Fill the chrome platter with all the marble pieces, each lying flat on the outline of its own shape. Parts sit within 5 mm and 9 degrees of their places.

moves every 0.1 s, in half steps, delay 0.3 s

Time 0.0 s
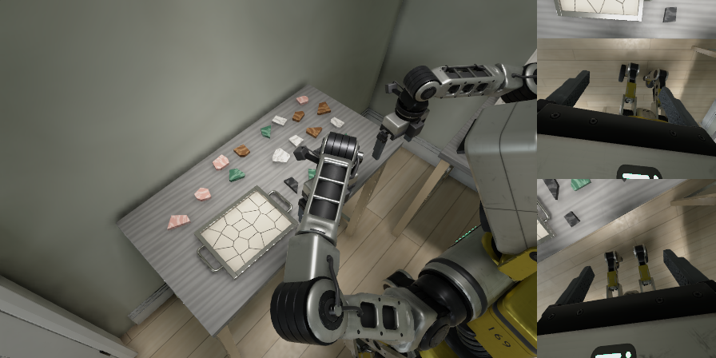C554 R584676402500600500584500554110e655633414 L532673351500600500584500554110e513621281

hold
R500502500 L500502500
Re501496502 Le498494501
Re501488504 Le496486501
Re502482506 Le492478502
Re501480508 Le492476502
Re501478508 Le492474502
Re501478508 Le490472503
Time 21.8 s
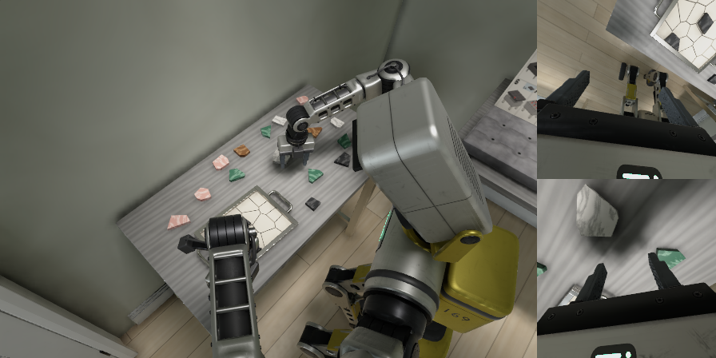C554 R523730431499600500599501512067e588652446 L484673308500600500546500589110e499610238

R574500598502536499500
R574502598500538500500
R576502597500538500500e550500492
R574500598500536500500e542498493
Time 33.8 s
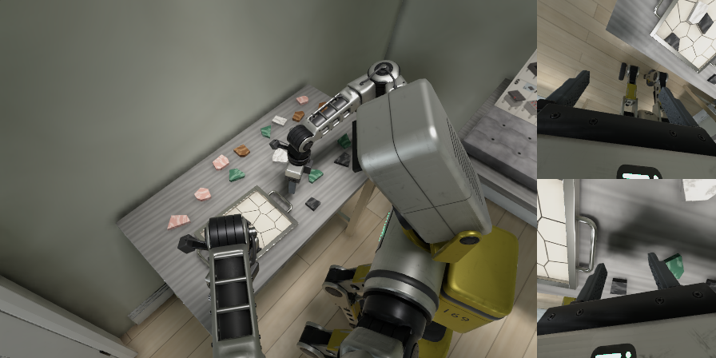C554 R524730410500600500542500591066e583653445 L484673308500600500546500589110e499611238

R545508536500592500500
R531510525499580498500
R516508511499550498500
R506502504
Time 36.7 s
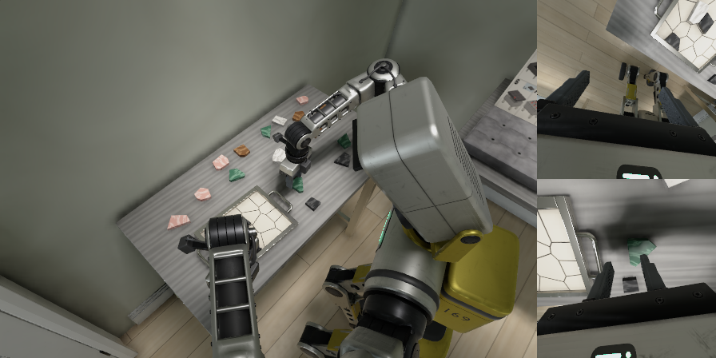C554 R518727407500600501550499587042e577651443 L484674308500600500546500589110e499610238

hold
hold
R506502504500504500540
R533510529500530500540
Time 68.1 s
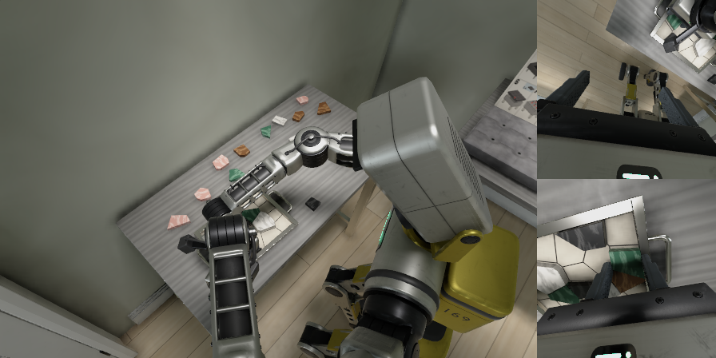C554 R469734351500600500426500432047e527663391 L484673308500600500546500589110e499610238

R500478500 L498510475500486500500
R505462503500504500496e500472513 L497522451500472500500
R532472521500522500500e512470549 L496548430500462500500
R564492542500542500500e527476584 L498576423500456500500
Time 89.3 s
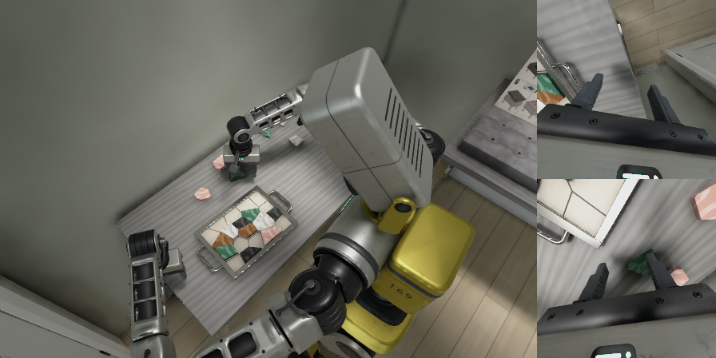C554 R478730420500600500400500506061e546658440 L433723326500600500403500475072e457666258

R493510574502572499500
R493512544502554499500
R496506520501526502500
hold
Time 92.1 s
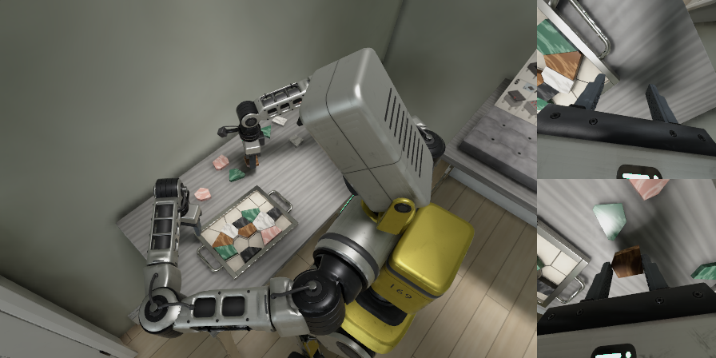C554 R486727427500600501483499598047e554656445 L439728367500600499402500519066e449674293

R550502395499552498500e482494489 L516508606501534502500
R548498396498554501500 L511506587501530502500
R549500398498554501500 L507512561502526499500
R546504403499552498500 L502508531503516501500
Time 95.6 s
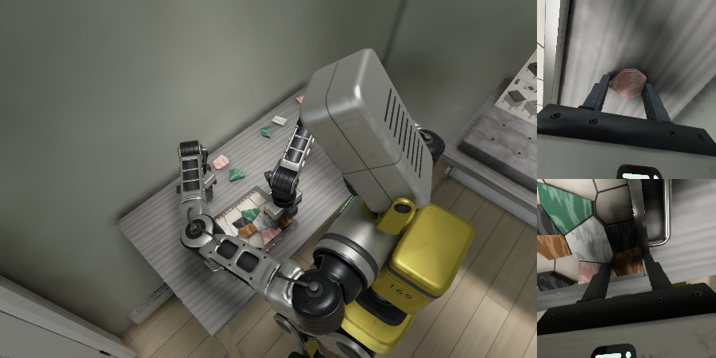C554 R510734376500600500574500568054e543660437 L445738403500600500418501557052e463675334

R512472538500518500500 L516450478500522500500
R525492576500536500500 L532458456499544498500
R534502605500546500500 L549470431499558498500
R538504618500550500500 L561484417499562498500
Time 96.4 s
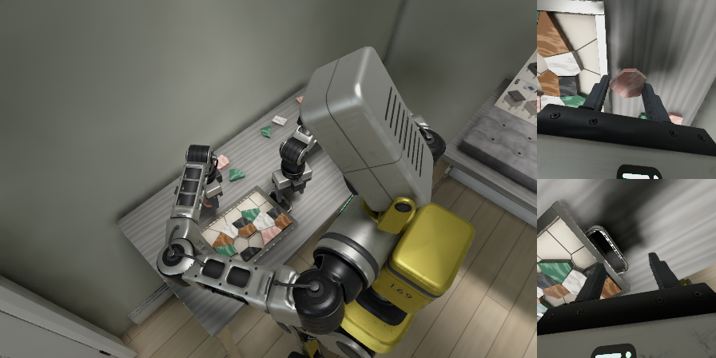C554 R518729399500600499593500537068e563656449 L456726388500600501451499587052e454672318

R540502624499550498500 L562506412499562498500
R540500624502550499500 L557508423497560499500
R541500625502550499500 L545514439497556499500
R541500625502550499500 L533516458499548498500
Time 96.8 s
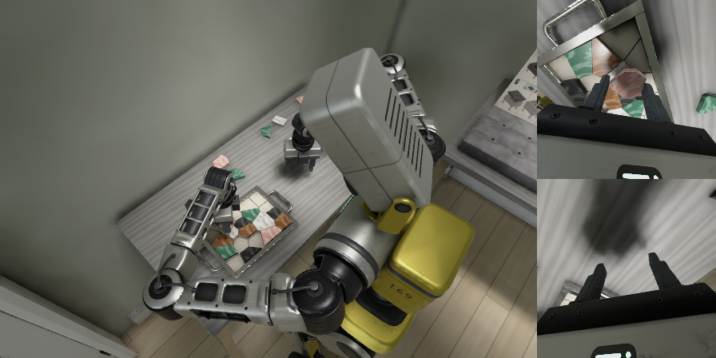C554 R527730426500600499600500501068e588654455 L470726369500600501495499600052e450673301

R538500624500550500500e545498490 L516512478500528500500
R538500624500550500500e531498492 L506504492500510500500
R539500626502550499500e520500496
R541502625502550499500e508502498
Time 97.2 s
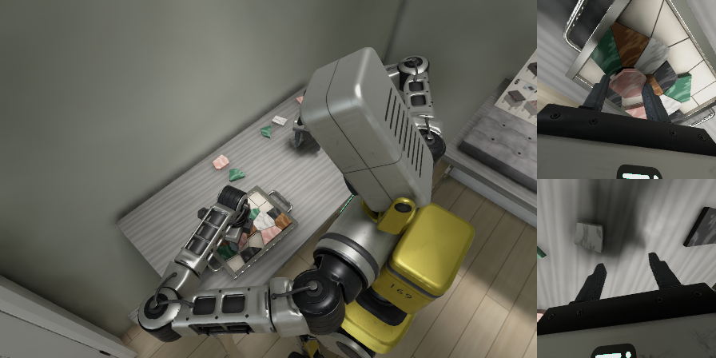C554 R536730452500600499594500465068e604655454 L478729357500600500532500595052e449673292

R540500624502550499500e496500501
R540500622502550499500
R536502617502548499500
R533504607500546500500
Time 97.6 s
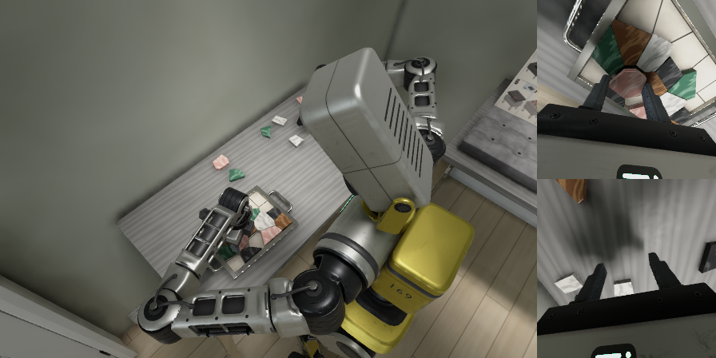C554 R545730479500600499574499433068e609655452 L478729357500600500533500594052e449673291

R525508584500542500500
R520512561502538499500
R509510533502522499500
R501504510502508499500
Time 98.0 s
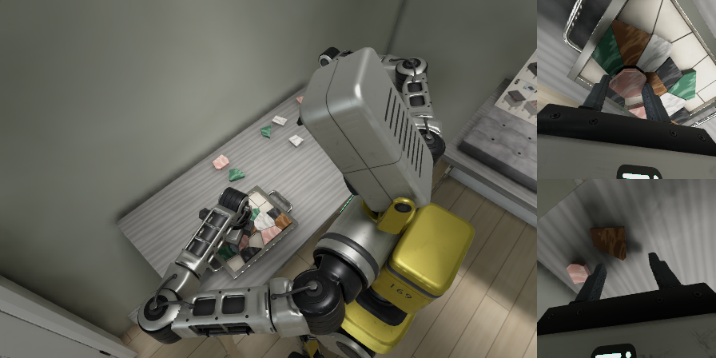C554 R553730502500600499546499411068e604656454 L478729357500600500533500594052e449673291

hold
hold
L500506500
L500510500
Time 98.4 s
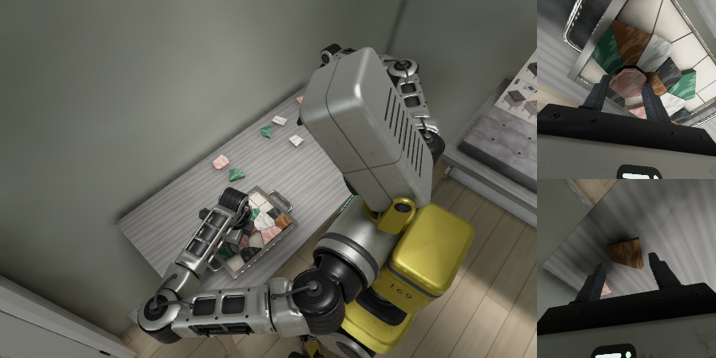C554 R555732508500600499533499406068e599658454 L478729357500600500533500594052e449673291

L500510500
L500508500
L500510500
L498512501
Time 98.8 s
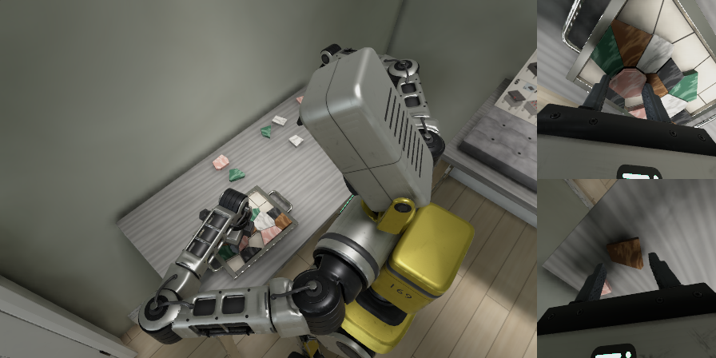C554 R555732508500600500534500406068e599658454 L478731357500600500533500594052e450674291

L498510501
L500508500
hold
L500502500
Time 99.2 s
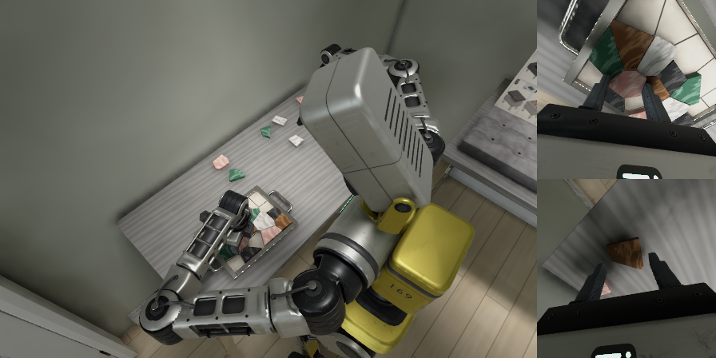C554 R555732508500600500534500406068e599658454 L478733357500600500533500594052e450675291

hold
hold
R500516500 L500500500500500500510
R500532500 L500500500500500500507
R498532501
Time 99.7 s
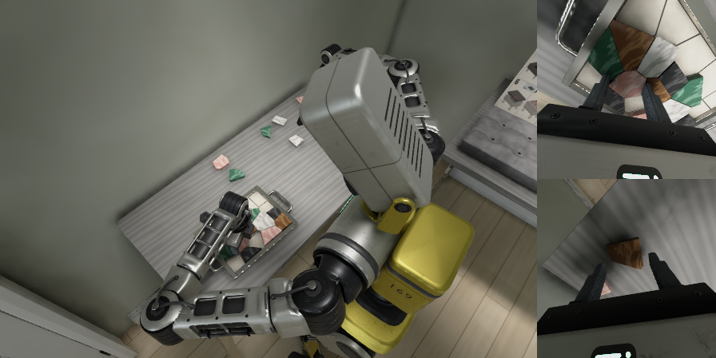C554 R555732508500600500534500406068e599658454 L478734357500600500533500594052e450675291

R498522501
R498510501
R500504500500498500460
R500500500500498500460
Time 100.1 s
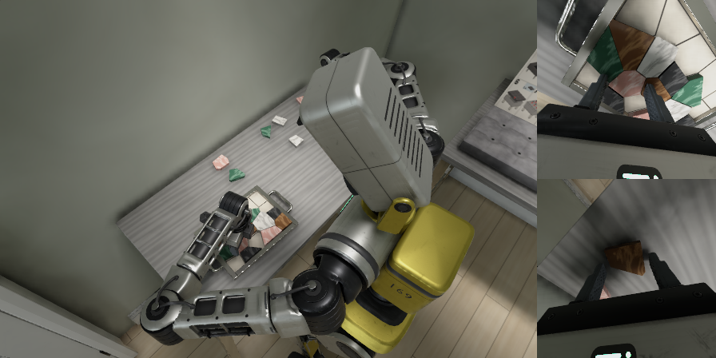C554 R555737508500600500534500406068e598660454 L478734357500600500533500594059e450675291

R500500500500500500460
R500500500500500500490
R500496500500500500490 L500496500
R500478500500500500490 L500478500
R499456496500498500500e515476499 L496462499
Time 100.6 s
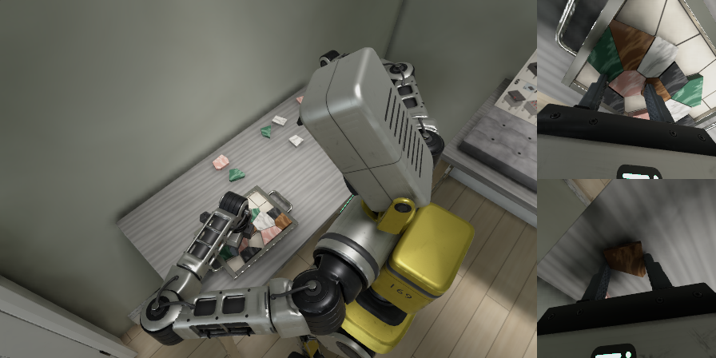C554 R555738508500600500534500406054e597661454 L478734357500600500533500594059e450675291

R482448470500482500500e523468499 L468466492
R464454440500464500500e530474496 L435482481
R449470414500454500500e525484494 L410488475
R439486396500450500500e516490497 L398488472
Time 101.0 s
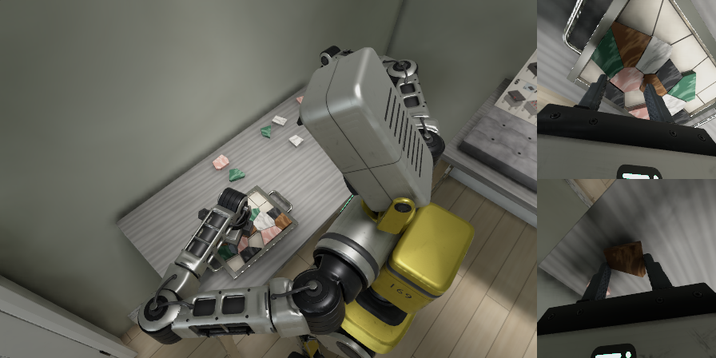C554 R554732507500600500536500407054e598659454 L477729357500600500533500594059e449673291

R434496387498450501500e498492501 L394488472
R432498388498450501500e484490501 L395488473
R432500388498448501500 L401488473
R432500388500448500500 L408490475
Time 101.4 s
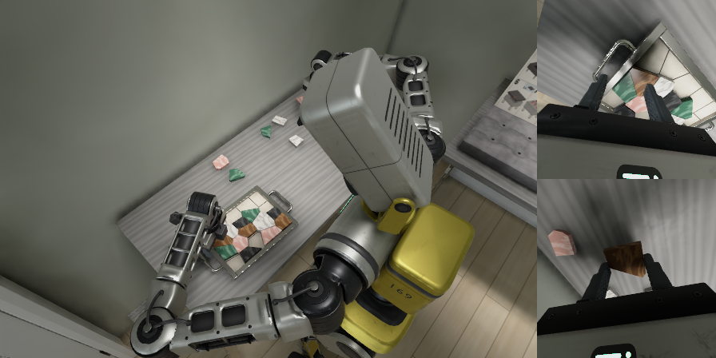C554 R543727488500600501565500424054e603655454 L458726352500600500533500594059e449669281

R432498388500450500500 L426490480
R434500387498450501500 L447494486
R434500387498450501500e430494500 L472496492
R432500388500450500500e418490495 L491498497
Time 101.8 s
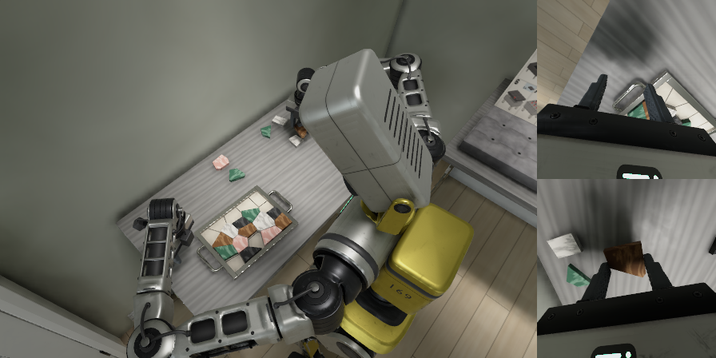C554 R528727465500600501589500454054e598653454 L437724346500600500533500594059e450666276

R432498388500450500500
R434500387498448501500
R434500387498448501500
R434500389500450500500
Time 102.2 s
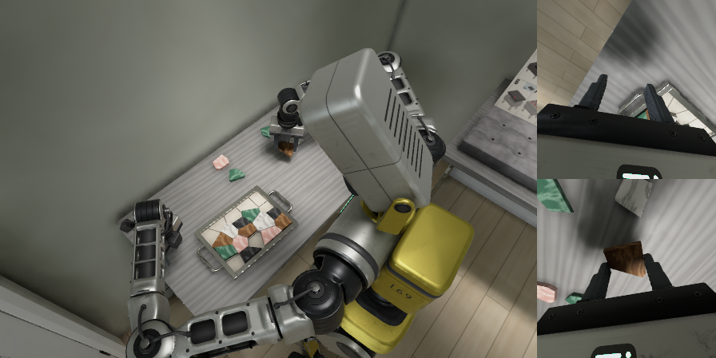C554 R513727441500600500599500489054e584652454 L432723345500600500533500594059e450666275

R432498390500450500500e400500459
R432500390500450500500e402500450
R436502395500452500500e408502444
R444506405500454500500e421512444 L500502500
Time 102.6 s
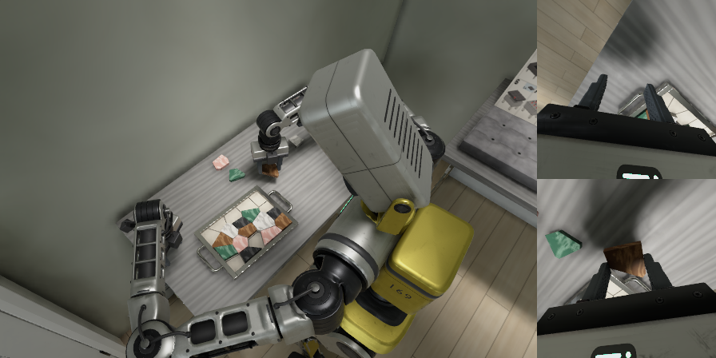C554 R499727417500600500596500527054e564654450 L432723345500600500533500594059e450666275

R455512426498456501500e440512452
R468516447498462501500
R483512474501476502500
R495504491501492502500
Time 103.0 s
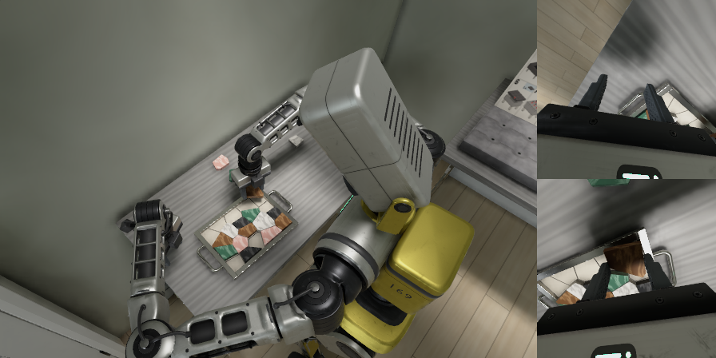C554 R486728396501600500581499559054e544654438 L432723345500600500533500594059e450665275

hold
hold
R500504500
R502508499
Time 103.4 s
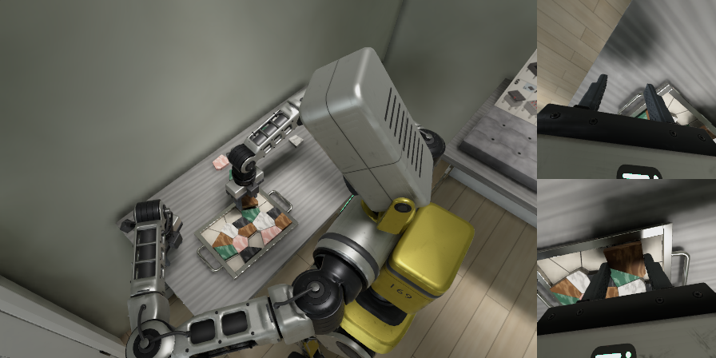C554 R483730391500600500572500570054e538656433 L432723345500600500533500594059e450665275

R504516499
R503520497
R501516497
R497508499
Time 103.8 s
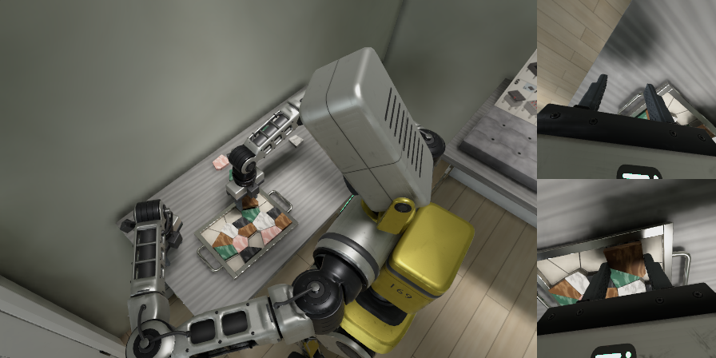C554 R483731391500600500572500569054e538657433 L432723345500600500533500594059e450665275

hold
hold
hold
R500500500500502500510
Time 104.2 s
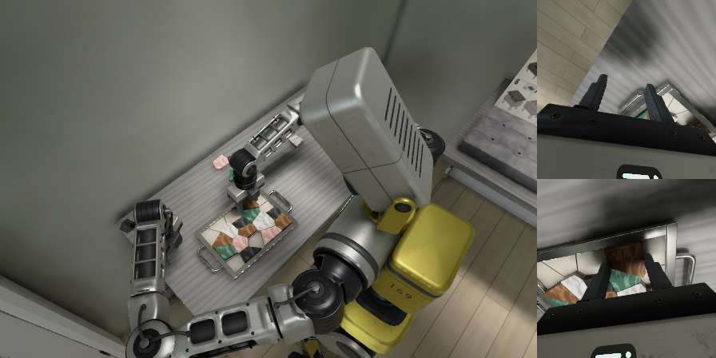C554 R483734390500600500572500569054e538659433 L432723345500600500533500594059e450665275

R500500500500502500507
R500500500500500500500
hold
R500490500
R500468500
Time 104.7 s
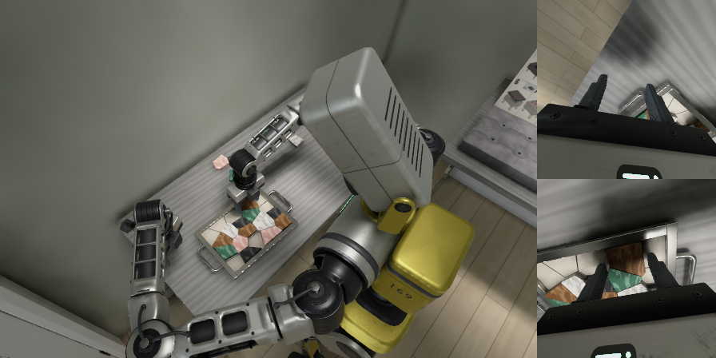C554 R483734390500600500573500569061e538659433 L432723345500600500533500594059e450665275

R495464516500510500508
R486484547500528500500
R476502575500544500500
R471506592500552500500e513502513
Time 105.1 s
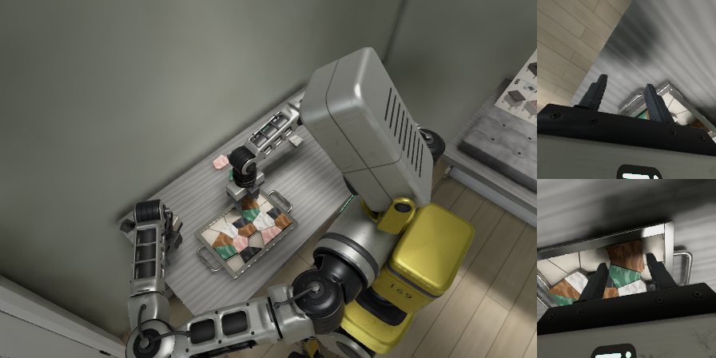C554 R483730391500600500573500569061e538657433 L432723345500600500533500594059e450665275

R468504597500554500500
R468504601500554500500
R474508586500550500500
R481510563501544502500
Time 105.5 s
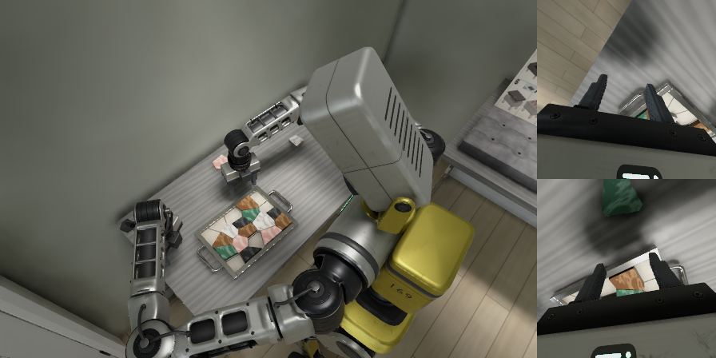C554 R478730407500600500591500542069e541657436 L432723345500600500533500594059e450665275

R488510535501532502500
R495506516
R497502503502504499500
R500500500
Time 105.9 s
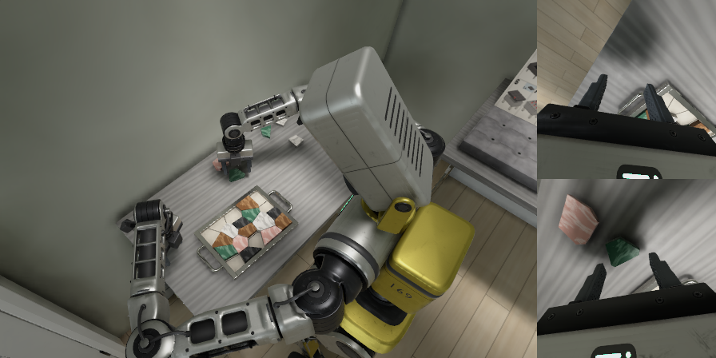C554 R473731423500600499600500508069e542659437 L432723345500600500533500594059e450665275

hold
R500508500
R497524499
R497532499
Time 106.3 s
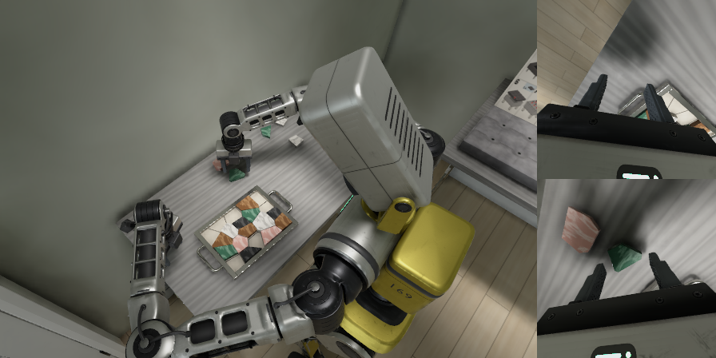C554 R473732424500600500600500504069e542660436 L432723345500600500533500594059e450665275

R499526498
R500514500
R500508500
R500502500500500500460
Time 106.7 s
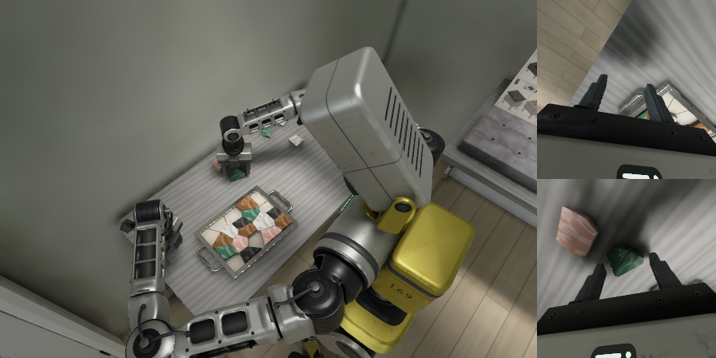C554 R472737424500600500600500504069e541662436 L432723345500600500533500594059e450665275

R500500500500500500460
R500500500500500500460
R500500500500500500490
R500486500500500500490e503486503
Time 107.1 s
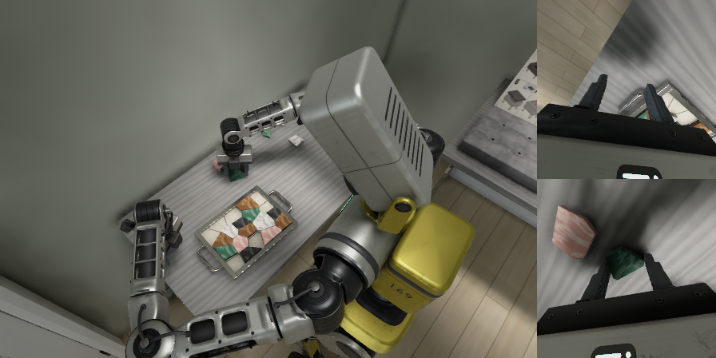C554 R472738424500600500600500504055e541663435 L432723345500600500533500594059e450665275

R500464500498500501490e504474507
R505450484500486500500
R514450453500462500500
R523464421500442500500
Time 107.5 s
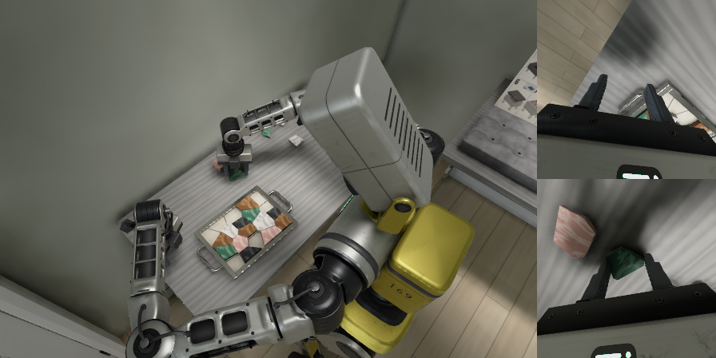C554 R472736424500600500600500504055e541663435 L432723345500600500533500594059e450666275

R530480398500434500500
R536492383499432498500e486488488
R536496379499432498500e475490476
R536498379500432500500e472496473
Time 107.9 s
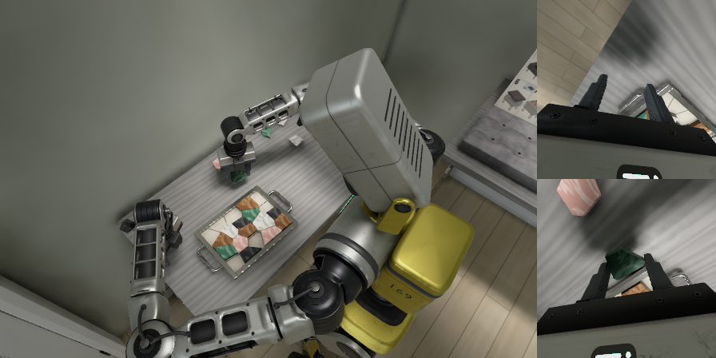C554 R476727412500600500594500534055e542657437 L432723345500600500533500594059e450666275

R536500379500432500500e468500466
R536502383500432500500e463500457
R534506390499434498500e462502454
R527510409497438499500e467506456
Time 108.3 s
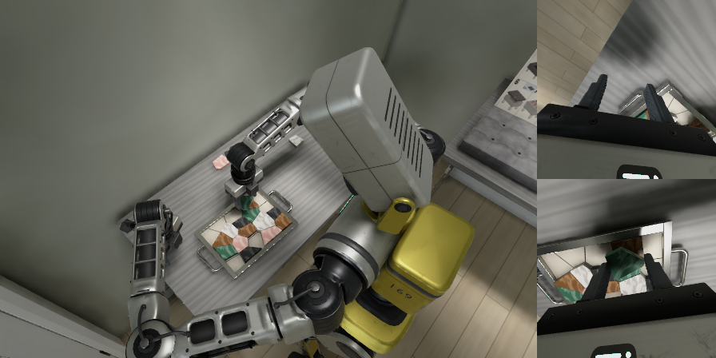C554 R483727387500600501566500575055e538655433 L432723345500600500533500594059e450665275

R519514431498444501500
R514514458500460500500
R506508481500480500500
hold
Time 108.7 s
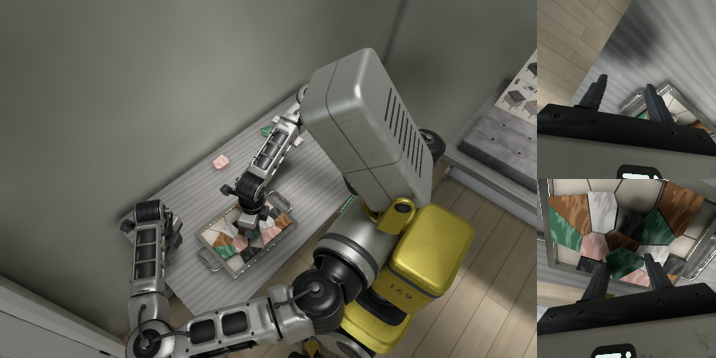C554 R489728365500600500524500597055e530655424 L432723345500600500533500594059e450666275

hold
hold
R500504500500502500500
R501508502
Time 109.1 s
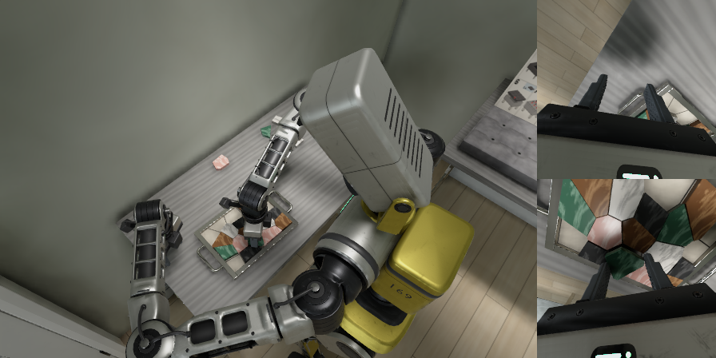C554 R490730361500600500510500599055e528657420 L432723345500600500533500594059e450666275

R501508502
R501508502
R500512500
R500514500
